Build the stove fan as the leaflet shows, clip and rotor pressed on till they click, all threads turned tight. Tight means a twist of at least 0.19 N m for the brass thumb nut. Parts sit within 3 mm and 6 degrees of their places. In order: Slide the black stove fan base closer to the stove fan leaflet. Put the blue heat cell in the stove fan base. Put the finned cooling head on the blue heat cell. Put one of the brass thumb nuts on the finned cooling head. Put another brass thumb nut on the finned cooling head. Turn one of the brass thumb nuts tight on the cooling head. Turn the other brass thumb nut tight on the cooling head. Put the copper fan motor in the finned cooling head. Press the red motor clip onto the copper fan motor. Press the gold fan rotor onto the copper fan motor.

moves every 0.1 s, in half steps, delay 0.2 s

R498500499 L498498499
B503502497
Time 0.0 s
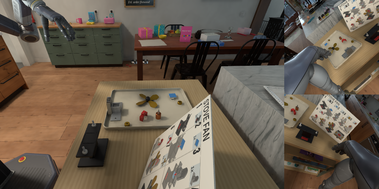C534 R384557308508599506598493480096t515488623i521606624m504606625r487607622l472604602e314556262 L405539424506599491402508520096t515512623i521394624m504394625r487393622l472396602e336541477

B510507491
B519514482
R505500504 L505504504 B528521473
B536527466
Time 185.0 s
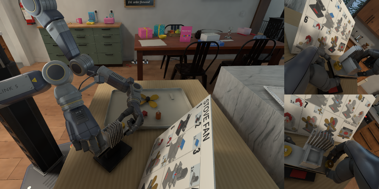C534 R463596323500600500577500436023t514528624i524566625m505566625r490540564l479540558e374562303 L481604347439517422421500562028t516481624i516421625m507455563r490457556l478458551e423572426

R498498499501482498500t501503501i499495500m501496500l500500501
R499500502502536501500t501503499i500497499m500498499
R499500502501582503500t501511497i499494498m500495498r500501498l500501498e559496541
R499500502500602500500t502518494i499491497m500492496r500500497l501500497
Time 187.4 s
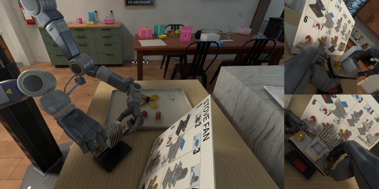C534 R463596323500600500589500455018t515530625i524564626m506562625r490540566l478539559e369562300 L481604346439517423421500562028t516481624i516421625m507455563r490457556l478458551e423571426

R499498502500606500500t504522492i498489496m500490496l501500497
R499496502500606500500t505530487i498484495m499487494r500500497e586470559
R502496501500606500500t506532486i497483494m499486493r500500497l501500498
R500496500500608500500i497483494m499485493l500500498
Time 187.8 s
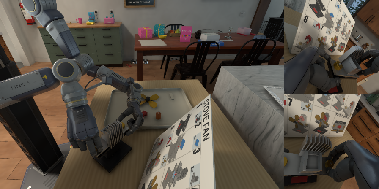C534 R463597323500600501534501406015t513533623i524563625m507561624r490540563l479539557e383561310 L481604347439517422421500562028t516481624i516421625m507455563r490457556l478458551e423571426

R499496502499600502500t505524491i498488496m500489495
R497496501499564502500t502508498i500496499m500496499r500500501l500500501
R497496501500520500500t500499500i500501500m500501500
R496498498500464500500t500498500i500502500m499502500
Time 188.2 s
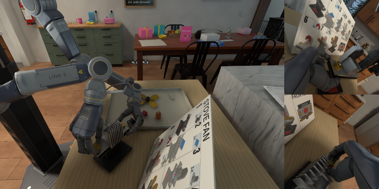C534 R464597323500600501461500408014t513533623i524562625m506561624r490540561l479540555e399552324 L481604347439517422421500561028t516481624i516421625m507455563r490457556l478458551e423571426

R496498498500418500500t500497500i500503500m500503500e450536447
R494498500500398500500m500502500
R494500500500396500500
R496500500501396498500e423528439 Lt505466489
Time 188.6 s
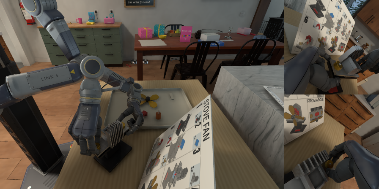C534 R464596323500600501497501400020t512529624i524565625m506564625r490540562l479540556e395555320 L481604347439517422421500561028t516481624i516421625m507455563r490457556l478458551e423571426

R496498500501396498500t501499500m500501500r500500502l500500501
R496498500500396500500t502498500l500500502e422514447
R498498499498404499500i499501500m500502500r500500502
R498498499499442497500r500500502l500500502
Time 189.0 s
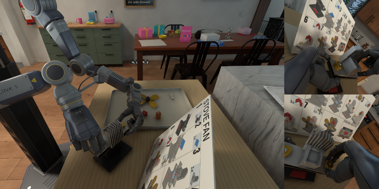C534 R463596323500600501577501436023t513528624i524566625m506566625r490540563l478540557e374562304 L481604347439517422421500562028t516481624i516421625m507455563r490457556l478458551e423571426

R498498499501480498500
R497500501r500501501
Rr500501501l501500501
hold
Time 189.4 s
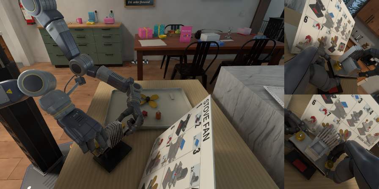C534 R463596323501600500591500459025t514527624i523567625m506567625r490540565l478540559e369563301 L481604347439517422421500562028t516481624i516421625m507455563r490457556l478458551e423571426

Rt501499501
R498498499500498500500t501503501i500495500m500496501
R497498501500494500500
R497500501499518502500t500505500i500495500m500495500
R499500502499564502500t500505499i500498500m500498499e546494525
R499500502500594500500t501513496i499494498m500495497r500500497l500500498
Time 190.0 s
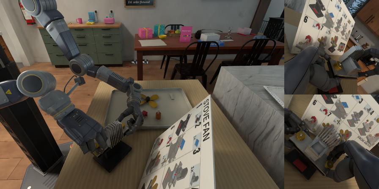C534 R463596323500600500592500460020t515529625i524564626m506564626r490540566l479539560e368563300 L481604347439517422421500562028t516481624i516421625m507455563r490457556l478458551e423571426

R501498503500604500500t503520493i498491497m500492496
R502498501500604500500t504520493m500491496r500500497l500500497e586474554
R500496500498604499500t504522492i498490496m499490496r500500497
R500496500498606499500i499489496r500500497l501500498
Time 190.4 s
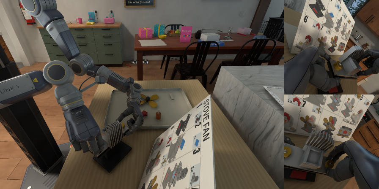C534 R463597323499600501543501410016t514532624i523562625m506563625r490540564l479540558e385560312 L481604347439517422421500562028t516481624i516421625m507455563r490457556l478458551e423571426

R500496500500606500500r500500497l501501498
R497496501500582500500t502511496i499495498m500495498r500500499l500500499
R497496501500542500500t500499500i499500500m501500500r500500502l500500501
R496496500500490500500t500498500i499502500m501502500r500500502e499498491
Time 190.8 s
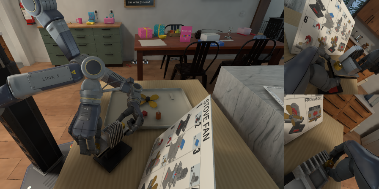C534 R464597323500600501474501404015t514532624i524562625m505562625r490540561l479540555e398554323 L481604346439517422421500562028t517481624i516421625m507455563r490457556l478458551e423571426

R496496498500438500500t501498500i500503500m500503500e465524458
R496498498500406500500t500498500i500503500m500503500
R494500500500396500500
R496500500500396500500t500499500e423532439
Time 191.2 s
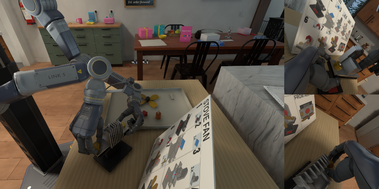C534 R464596323500600501477501403020t514529624i523565625m506564625r490540562l479540556e397553322 L482604347439517422421500562028t517481624i516421625m507455563r490457556l478458551e423571426

R496500500500396500500t501499500r500500502l500500502
R496500498500396500500t501499500e420520446
R496500498501396498500t501499500r500500502
R496498498501418498500t500504500i500496500m500496500r500500502l500499502e445502460
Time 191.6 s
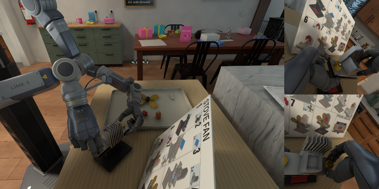C534 R463597323499600501563501422023t514528624i523566625m506566625r491540563l479540557e376562306 L481604347439517422421500562028t517481624i516421625m507455563r490457556l478458551e423571426

R498498499501458498500
R500498500500510500500i500496500m500496500
R499500502500562500500t501507498i500497499m500498499
R498500504500594500500t503523491i499490496m499490495r499500498l500501498e567492542
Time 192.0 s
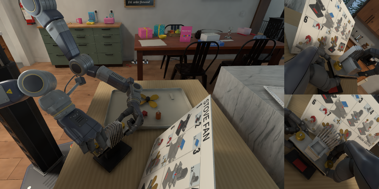C534 R463596323500600501592500460019t515529624i523564625m506564625r491540565l479539559e369563300 L481604347439517422421500562028t516481624i516421625m507455563r490457556l478458551e423571426

R497500501500604500500t505536483i498484493m499483491r500500497l501500497
R500498500500606500500r500500497l501501497
R500496500499606502500t505534484i497484494m500482492r500500497l501501497
R500496500499606502500t506533484r500500497e581458561
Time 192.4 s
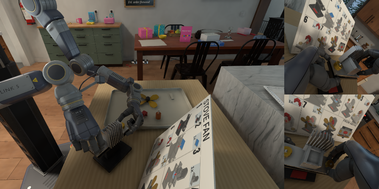C534 R463597323500600501543501410014t514533623i524561624m506563624r490540563l479539557e385560313 L481604346439517423421500562028t516481624i516421625m507455563r490457556l478458551e423571426

R498496499500604500500t506531486i497486495m499483492r500500497l500500498
R497496501500582500500t504517494i498493497m498491496r500500499
R497496501500544500500t501500500i500500499m499500500r500500502l500500501
R496496498500490500500t500498500i500501500m500501500r500500502
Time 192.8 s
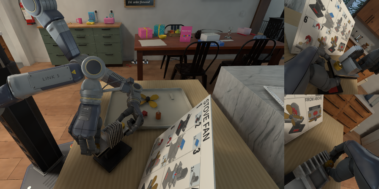C534 R464597323500600501467500406014t513533623i524561624m507563625r490540560l479540554e400552325 L481604346439517422421500562028t517481624i516421625m507455563r490457556l478458551e423571426

R496498498499436497500t500497500i500502500m501503500e462528461
R494498498499406497500i500502500
R494500500500396500500i500502500
R496500500500396500500i500501500m500500499e426532438
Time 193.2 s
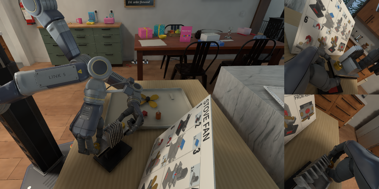C534 R464596323500600500487500401020t514530624i524563624m506566625r490540562l479540556e393556319 L481604347439517422421500562028t517481624i516421625m507455563r490457556l478458551e423571426

R496500500500396500500i500499500m500499500
R496500498500396500500
R496498498500396500500e425512450
R496498498500418500500t502503501i499498501m500496500r500500504l500499504
